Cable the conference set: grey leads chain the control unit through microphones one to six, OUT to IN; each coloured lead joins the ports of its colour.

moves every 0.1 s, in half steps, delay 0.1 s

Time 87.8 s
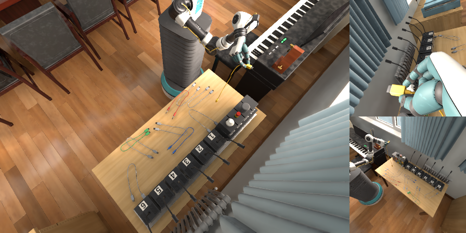C569 R598683396554551433422501438005t512532624i516560625m507545562r490543556l478542551e570729474

R531614515506506503500
R507620502507504504500
R492622494507504504500
R479620487508502506500
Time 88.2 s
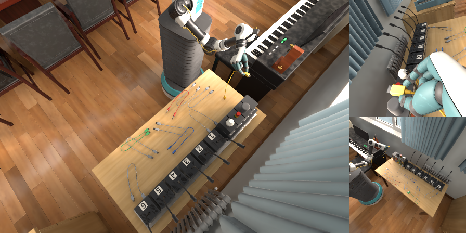C569 R601706397550556434420501441005t512532624i516560625m507545562r490543556l478542551e564742481

R473618484508500506500
R472618482510500504500
R472620482508502503500
R475620482507502504500
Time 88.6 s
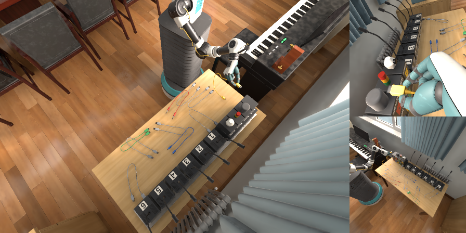C569 R596730393548561437419502441005t512532624i516560625m507545562r490543556l478542551e552753482

R473618484508502506500
R473618484508502506500
R472618482508502506500
R474618481508500506500
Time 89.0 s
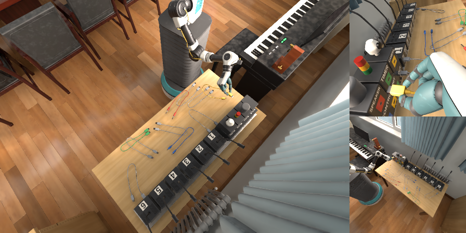C569 R591753389545566439418502442005t512532624i516560625m507545562r490543556l478542551e541761483

R475618480507500504500
R479618478508500503500
R486616474508502503500
R505592465506502503500t502513496i502488496
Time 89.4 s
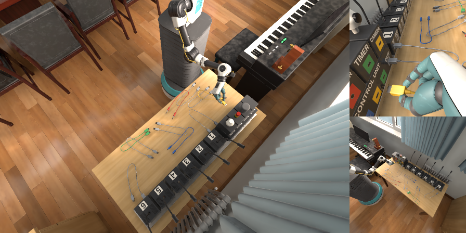C569 R587777385543570443418503442005t512532624i516560625m507545562r490543556l478542551e533764482

R522566457504502502500t502516495i502485495
R531530460503502500500t503518494i503483494
R525510471t503521493i503480493
R514498486t504523491i504478491
